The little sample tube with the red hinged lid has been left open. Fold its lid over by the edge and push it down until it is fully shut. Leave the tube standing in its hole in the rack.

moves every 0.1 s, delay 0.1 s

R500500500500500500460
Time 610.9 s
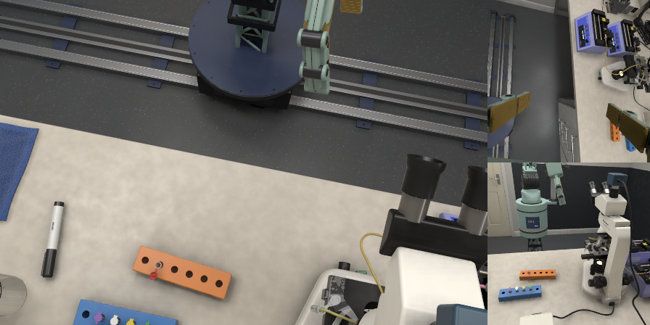C572 R536645342516593466462473411176e516478448

R497500497500500500460
R493501493500500499460
R487503486500500497460
R480504479500500496460
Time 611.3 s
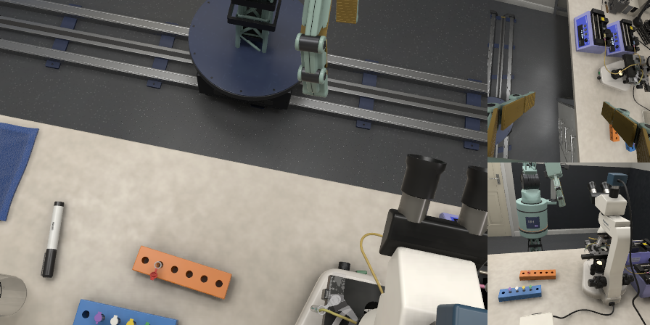C572 R534646341517592466462474411152e516478447

R472506471499500495460
R466508464499500494460
R462509460499500493460
R460510459499500493460
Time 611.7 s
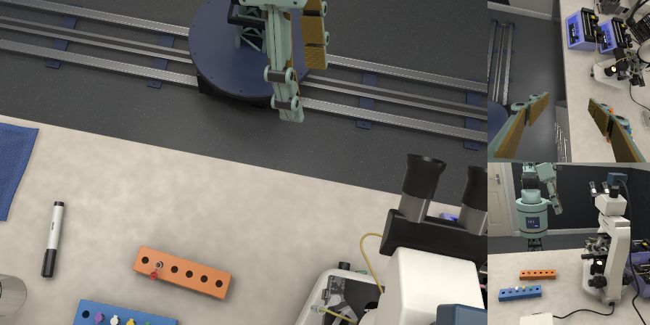C572 R522648328525591466461477411094e510481436

R461511459498501492460
R461511459498501492460
R461512459498501492460
R461513459498500492460
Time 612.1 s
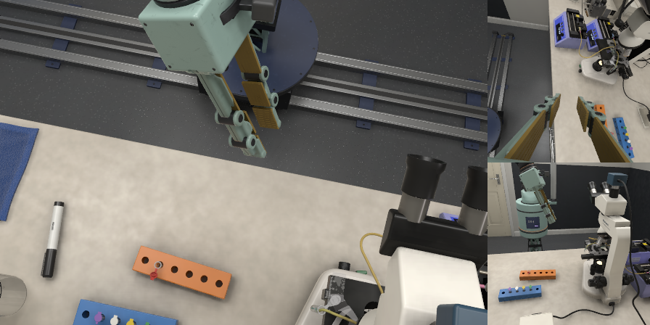C572 R505653311535587466458482411037e497490418

R461515459497501492471
R462516459497501492500
R462517460497501491500
R462518460497501490500
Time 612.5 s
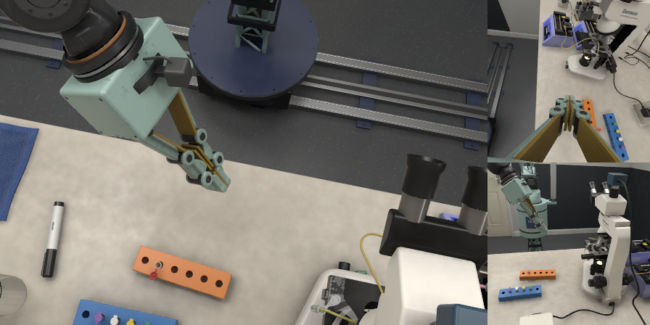C572 R489659294546582465457487411000e481502401

R463520460497501490500
R464521461497501490500
R465524461497501489500
R464526462497501488500
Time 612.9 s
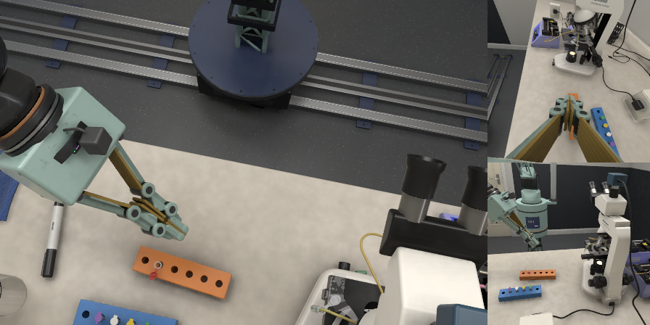C572 R473667277558574465456492411000e464520385

R468526465497502488500
R472525469497502489500
R479522476497502491500
R483519481498502493500
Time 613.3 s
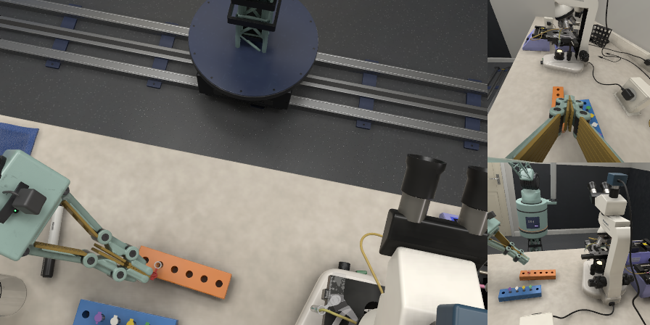C572 R460678264569563465455498411000e447543372

R489514486498502494500
R493509491498502496500
R496505495
hold
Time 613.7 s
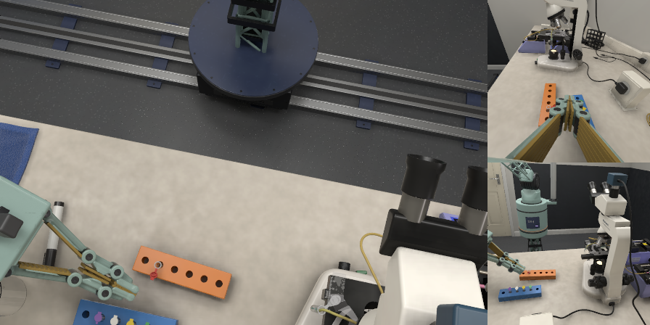C572 R455683259573557463454501411000e440556366

hold
R501500500500500500500
hold
hold
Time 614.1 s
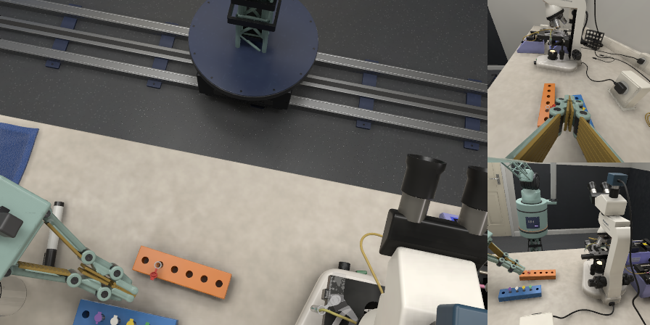C572 R455683258573557462454500411000e440557366

R504503501
R510508501
R512514501
R510517500
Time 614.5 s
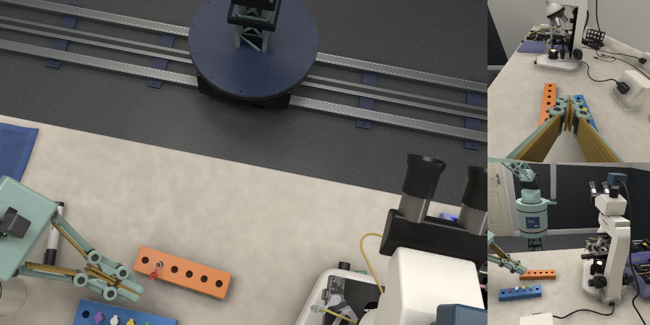C572 R458685259573557462454500411000e440557366

R507517501
R506515502
R505510504
R503504506
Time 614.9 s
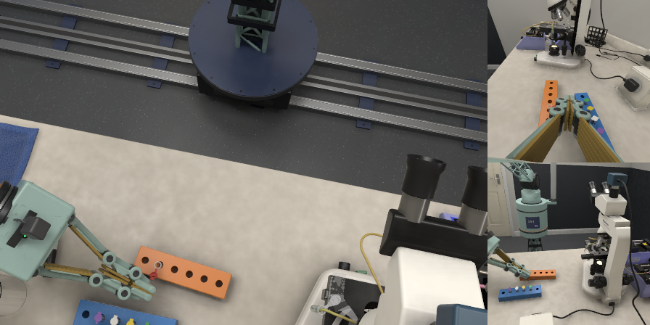C572 R461692259573557462454500411000e441560363

R502499507
R502496507
R503494506
R503492506
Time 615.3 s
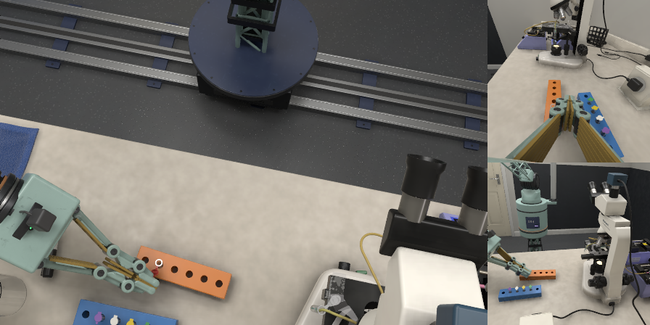C572 R462692262573557462454500411000e441558364

R503492507
R504494509
R505497511
R506499512
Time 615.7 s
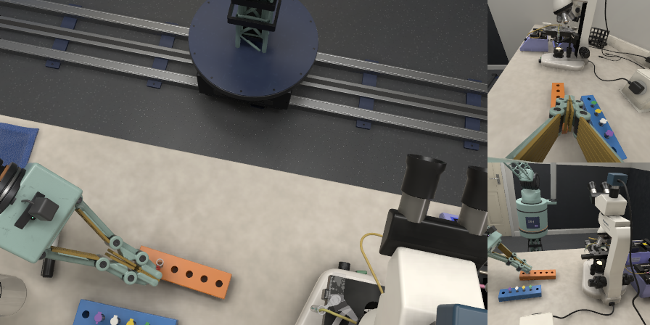C572 R463689265573557462454500411000e442554366

R505502511
R503505509
R501508505
R500508501
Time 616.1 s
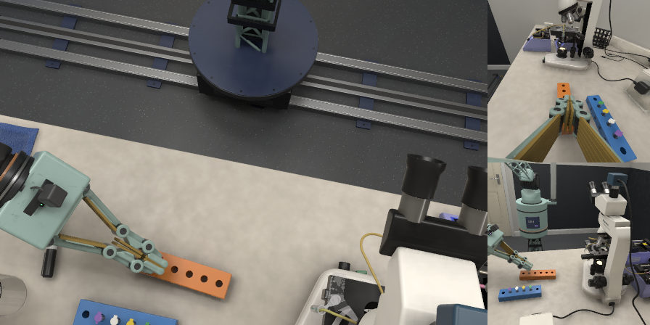C572 R465690269573557462454500411000e443552368

R499509499
R498511498
R499511498
R500510499
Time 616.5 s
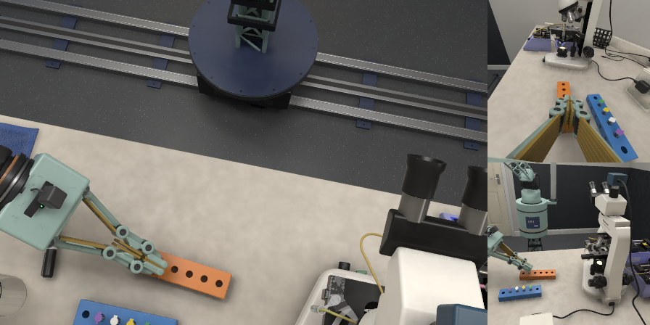C572 R465691269573556462454500411000e442554367

hold
hold
R501504500
R500497500
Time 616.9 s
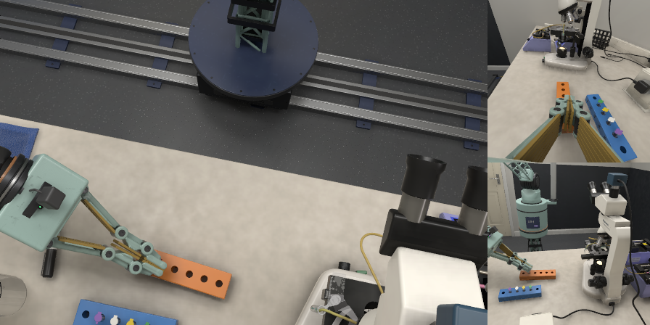C572 R465691269573556462454500411000e441554367

R499486502
R498473504500500501540
R495462512500500500540
R493458519500500500540
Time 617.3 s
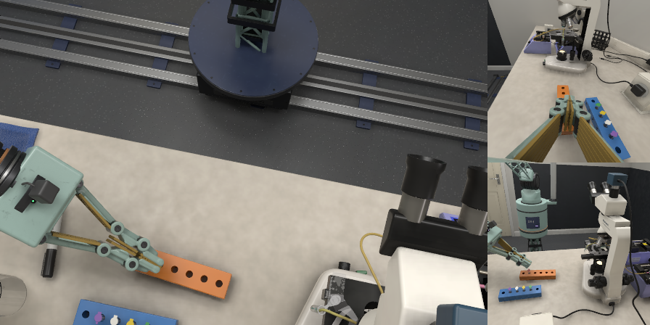C572 R464683270573557462454500411000e443549369

R492460525500499500540
R493464525500499500540
R495475520501499499540
R496483515501499499536
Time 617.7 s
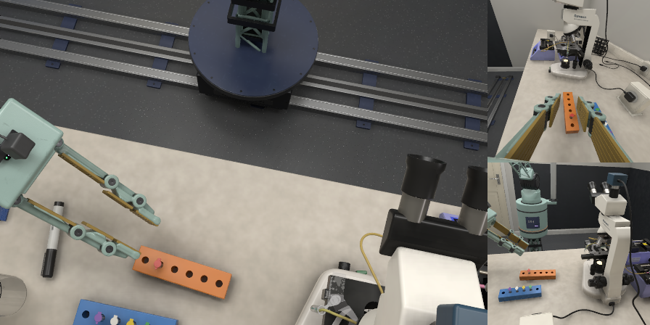C572 R461668280572557461453499412051e444535380

R498493507
hold
hold
hold
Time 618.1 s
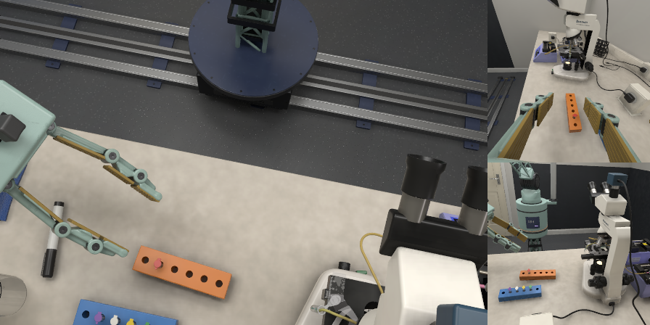C572 R460665282572557462453500412080e444531384

hold
R500500500
hold
hold
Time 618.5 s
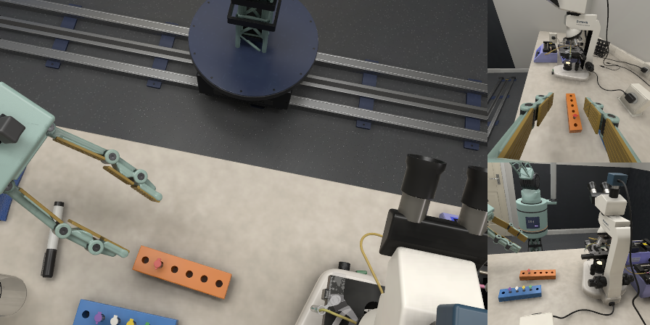C572 R460665282573557462454500411080e444532383

hold
hold
hold
hold
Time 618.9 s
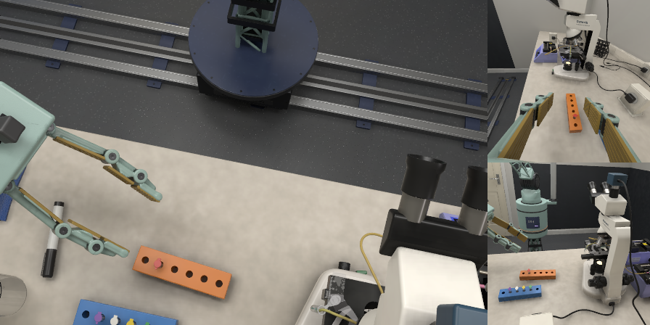C572 R460665282573557462454500411080e444532383

done
